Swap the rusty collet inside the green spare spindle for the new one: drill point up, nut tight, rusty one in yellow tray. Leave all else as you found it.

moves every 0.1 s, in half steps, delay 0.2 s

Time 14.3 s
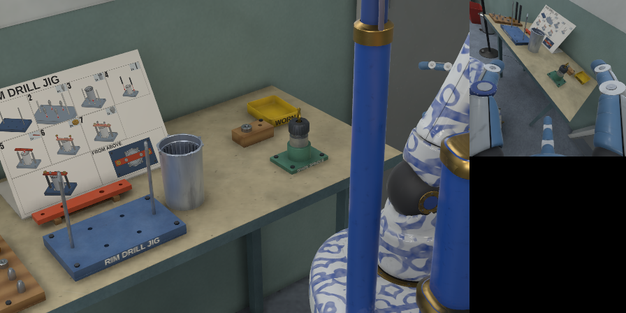C530 R596685620409532525529511595142t500418647i571541647m429541647e607615559

hold
B503500500
B512500500
B523500500
B532500500
B537500500
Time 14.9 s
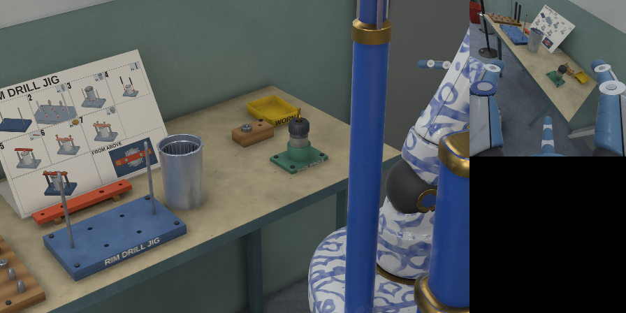C530 R595685625409532525529510595142t500418647i571541647m429541647e606615564

B538500500
B534500500
B527500500
B517500500
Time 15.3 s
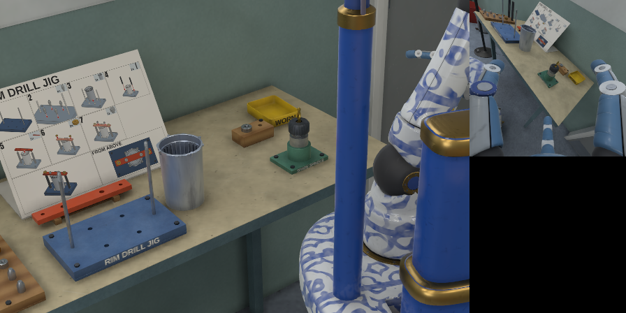C530 R592685640409532525529511595142t500418647i571541647m429541647e603615579

hold
hold
hold
hold
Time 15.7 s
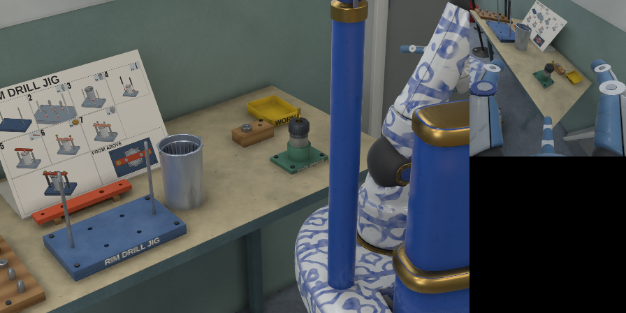C530 R591685644409532525529511595142t500418647i571541647m429541647e602615583

R483504505485498493500t500502500i498499500m502499500
R466508507468494487500t500508500i493496500m506496500
R452510508455494480500t500512500i490494500m510494500
R448510510449494475500t500511500i491495500m510495500
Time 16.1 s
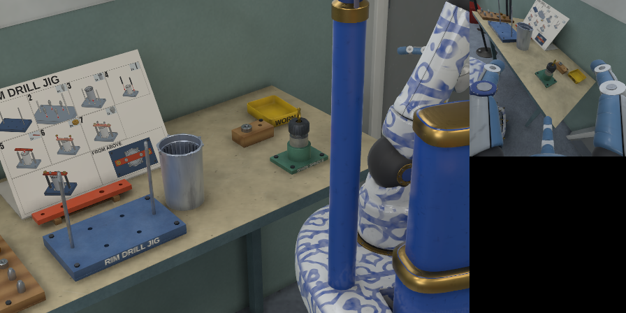C530 R587686645410539519528520594142t500421647i568539647m432539647e599614584

R446508507448496469500t500509500i491495500m509495500
R448508508451500463500t500506500i491495500m509495500
R448506506456504458500t500505500i491495500m509494500
R450506506461508457500t500505500i491495500m509495500
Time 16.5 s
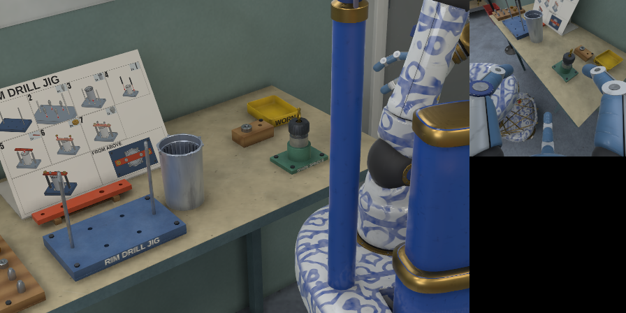C530 R576689646421561498534547582115t500434647i556533647m443533647e589611586

R452506508467512454500t500506500i491495500m509495500
R453506512474516449500t500507500i491494500m510495500
R451504516482520448500t500508500i491494500m510494500
R446502519490524448500t500508500i491495500m509495500
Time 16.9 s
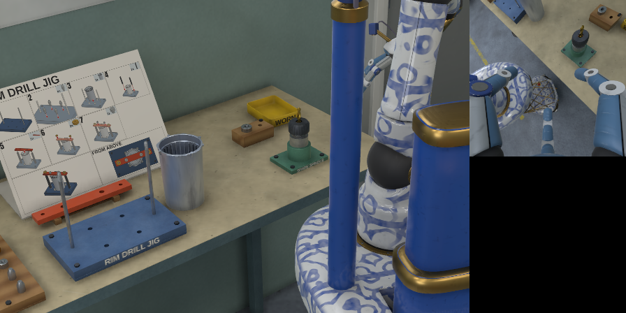C530 R567691648445582485557550565094t500441647i546527647m454527647e578608585

R441502523500528451500t500508500i496498500m504497500
R435500528512532455500t500508500i496498500m503498500
R422498530522536463500t500509500
R410496528531536473500t500502500i494496499m506497499
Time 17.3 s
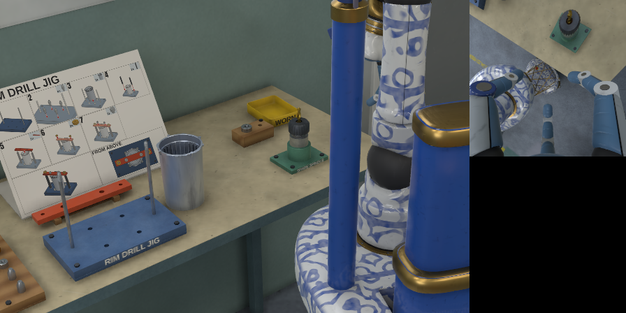C530 R555692653476597492583524550077t500450647i539522647m462522647e568607580

R399490524538536488500t500509498i485491496m515492496
R393488523539538498500t500502499i498499499m502499499e454504448
R416504529509544497500t500502500i504503501m496502501
R451524540478548498500
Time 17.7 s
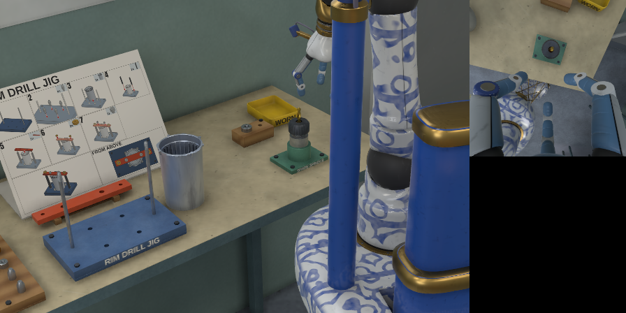C530 R534690659490597521596504529056t500459646i529516645m471517645e559607570

R481544554466552496500i505503501m495503501
R494560546467552492500
R498564526481532493500
R501556508494512497500
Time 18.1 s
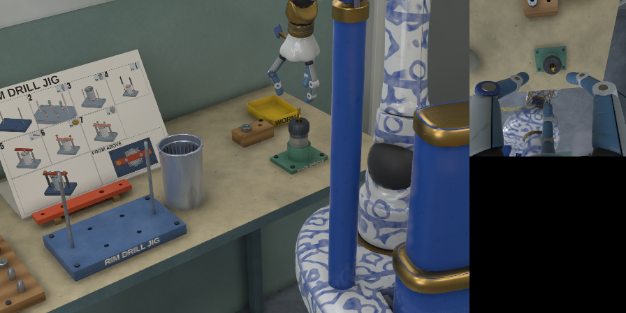C530 R527699668499600503600502492069t500457647i537521647m463521647e575613603

R502538498
R502526498
hold
hold
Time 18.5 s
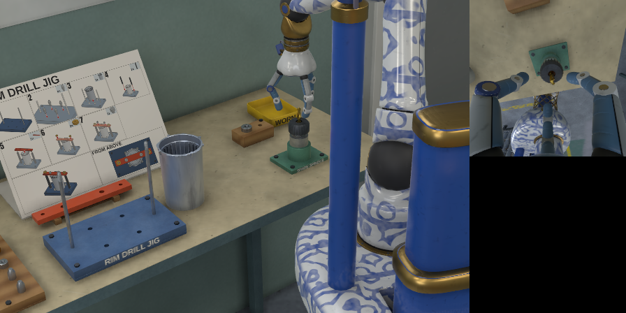C530 R527708669500600500599500486070t500457647i537521647m463522647e575616609

hold
R500500500
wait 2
R501514504500518500500t500502500i499499500m501499500
R503530507500540500500t500507499i492495498m508495498
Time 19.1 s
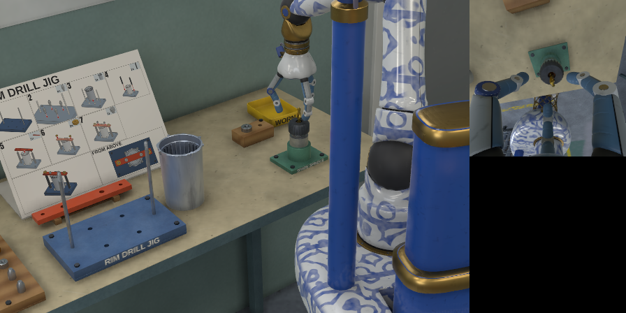C530 R527709669500600500599500487070t500457647i537521647m463522647e575616609

R504542511500556500500t500502500i498499500m502499500
R504546511500562500500t500505499i494497499m506497499
R505540509500552500500t500513497i485491496m515491496
R503528507502536500500t500503500i496498500m504498500
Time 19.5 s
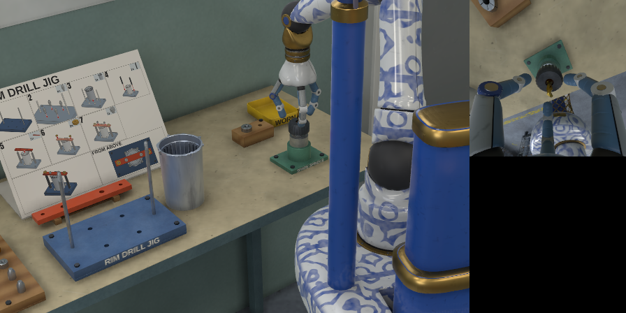C530 R528717671500600499587500451061t500461646i533519646m467519646e572618613

R502514502502520500500t500510498i488493497m512493497e484498499
Rt500514495i480489492m520488492e483496495
Rt500521492i474485487m526484487
R500500502500498500500
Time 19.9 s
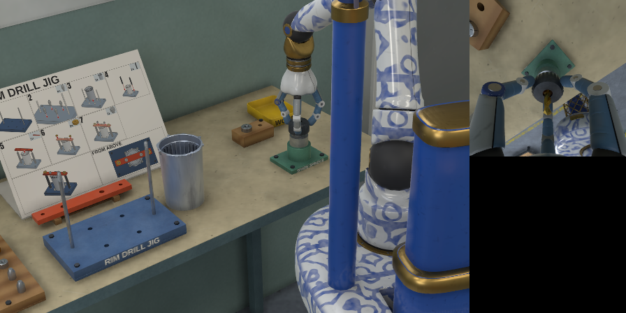C530 R528721672500600500577500436045t500470645i526515645m473516645e570618613

Rt500518493m525485487
R500500502500498500500
R500500500500492500500
R500500502500484500500
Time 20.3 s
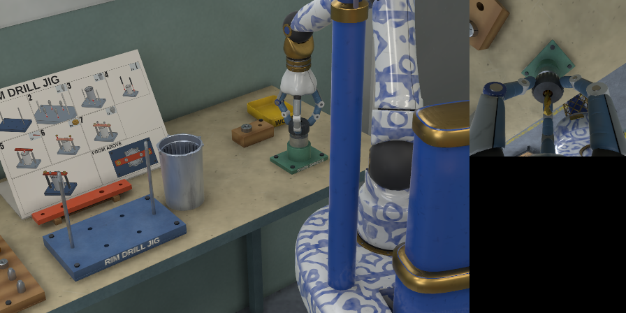C530 R528721672500600500578500437044t500470645i526515645m474515645e569618613

R500500502500476500500
R498500500500468500500m527487487
R498500500500462500500i479483488m529489487
R498500500500456500500
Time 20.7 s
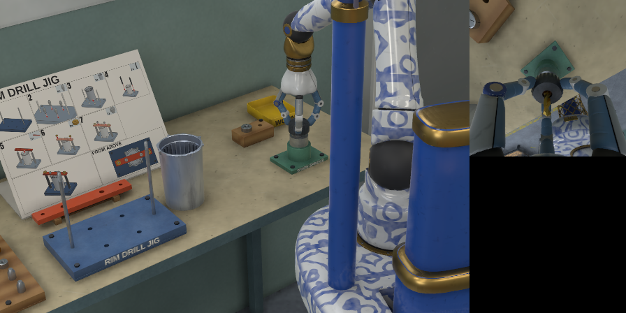C530 R529721672500600500587500450044t500470645i523517645m471513645e570619614

R498500500500450500500i480482488m530490486
R498500500500450500500
R500500500500468500500
R500500500
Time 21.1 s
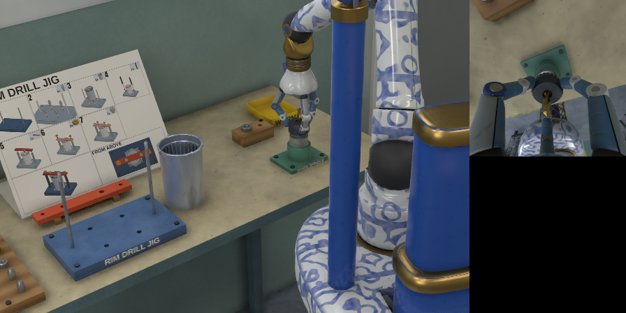C530 R528721672500600500598500481044t500470645i524515645m473515645e572619615

hold
hold
R500500500500464500500
R500500502500424500500
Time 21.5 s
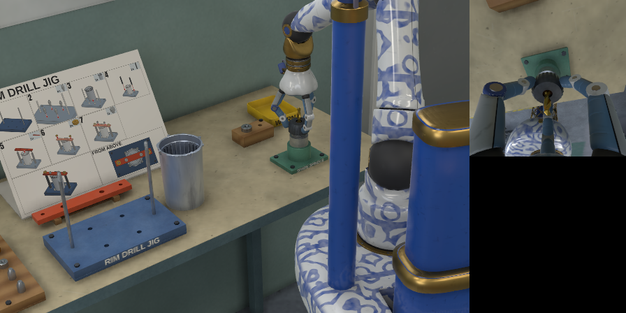C530 R528721672500600500599500486044t500470645i526514645m474516645e572619615

R500500502500402500500
R500500502500390500500e530514515
R500500500500384502500
R500500500498384502500i476486488m526487488
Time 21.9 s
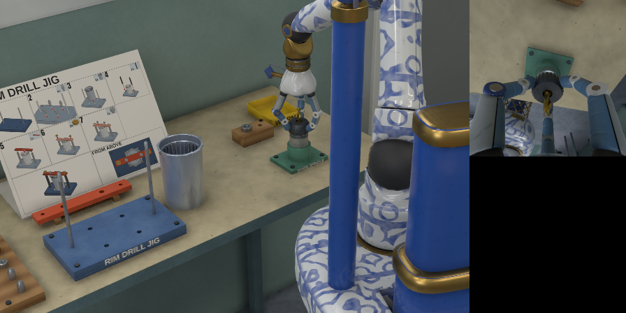C530 R528721672501600500586499551044t500470645i526514645m474516645e576621617

R500500500500384500500e535522524
R500500500500384500500
R500500500500384500500
R500502500498386500500e536532526
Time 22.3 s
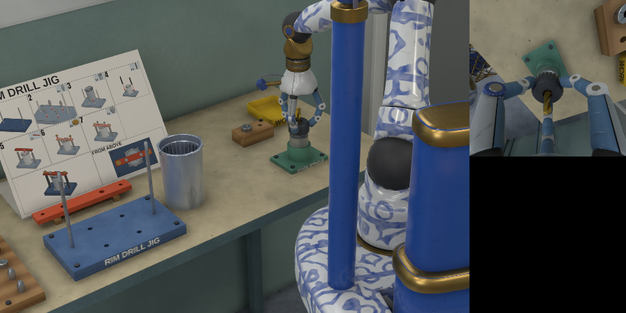C530 R528721671500600501516499599044t500470645i526514645m474515645e583625621

R500500500498386500500
R500500500498384500500e536536526
R500502500498384500500
R502502500498384500500e532540526
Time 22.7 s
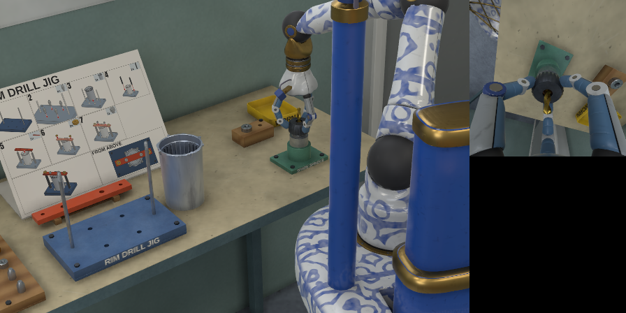C530 R528720671500600500436500577044t500470645i526514645m474516645e591632626

R502500498500384500500i475487487
R502500500498384500500e528540525
R502502500498386500500
R502502500498384500500e522544524
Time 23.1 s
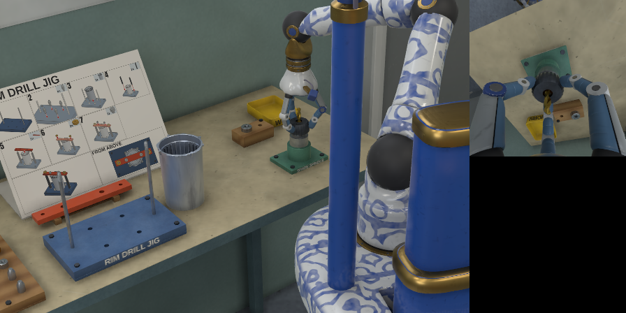C530 R528720671500600500400500501044t500470645i526514645m474516645e597640631

R502500500500384500500
R502500500500386500500
R502502500500386500500e513542520
R502502500498384498500
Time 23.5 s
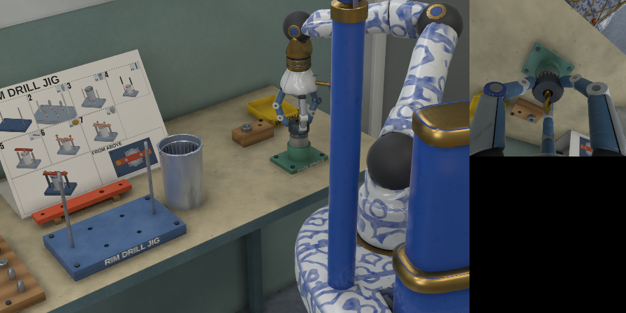C530 R528720671499600500434500424044t500470645i526515645m474516645e601648636

R504500501498382498500e507540519
R502500500500384500500
R504502503500384500500e506538515
R502500502500386500500
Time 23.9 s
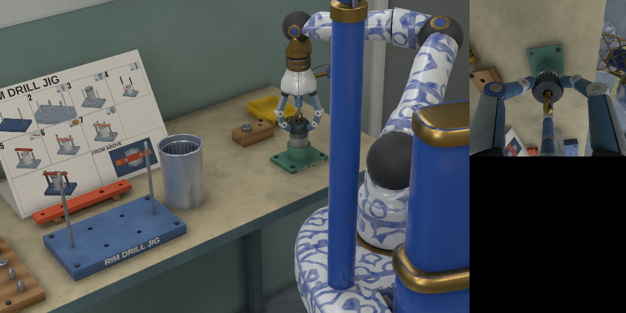C530 R528720671499600500515500401044t500470645i526515645m474516645e603657640

R502500502498396498500
R502502502500414498500e500526510
R502502502500448500500
hold
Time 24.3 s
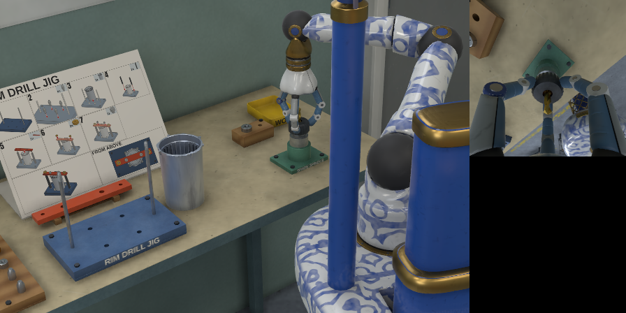C530 R528720672500600500579500439044t500470645i525515645m474516645e604663642

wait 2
Rt500509497i487493495m515493495
Rt500501500i499500500m501500500
Rt500499500i501500500m499500500
Rt500499500i501501500m499501500
R502502500t500498500i502501500m499501500
R500500500500508498500t500498500i503501500m499501500
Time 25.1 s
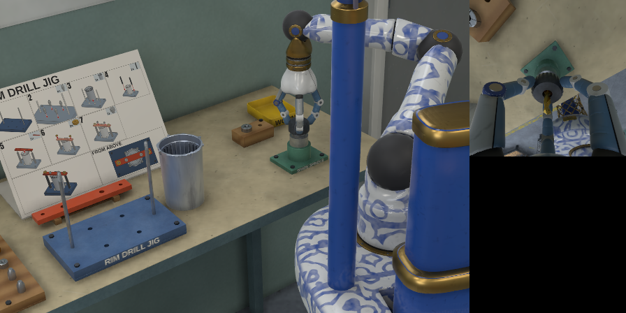C530 R528720672500600500584500446048t500468645i526516645m471516646e604665642

R500500500500538500500t500497500i503501500m499501500
R498500500502572500500i502501500m499501500e499480494
R498498498502598500500t500499500
R498498498500610500500e496466487
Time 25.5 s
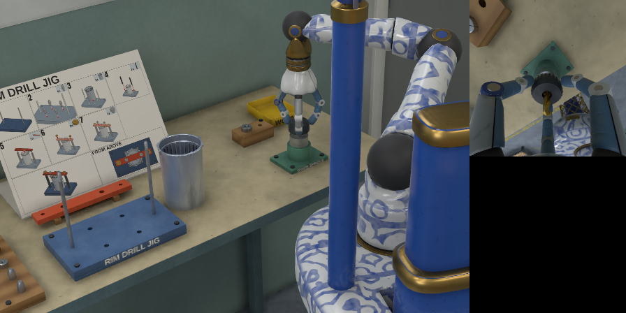C530 R528721672500600500572500430053t500465645i529517645m469518646e604662642

R500500500500616500500t500499500i502501500m499501500
R500500500500618500500t500498501i503502501e494466485
R500498500502618500500m498501500
R500498500500618500500t500498501i502501501e491462482
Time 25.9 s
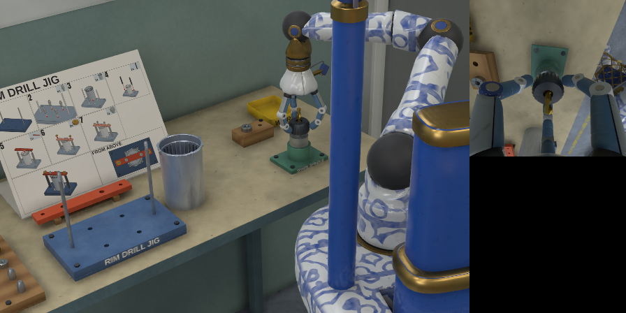C530 R528721672500600500498500400055t500464645i530517645m469518646e602654639

R500498500500618500500i502501501m499500501
R500500500500616500500t500499500e485462481
R500500498500618500500e485464481
R500498500500618500500
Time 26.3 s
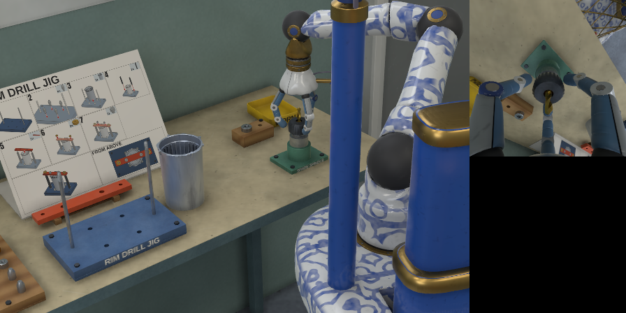C530 R528720672500600500421500438060t500462647i533519647m467519646e600646634

R500498500502618498500e477460478
R500498500502618498500
R500500500500618500500
R500500500500616502500e473464477
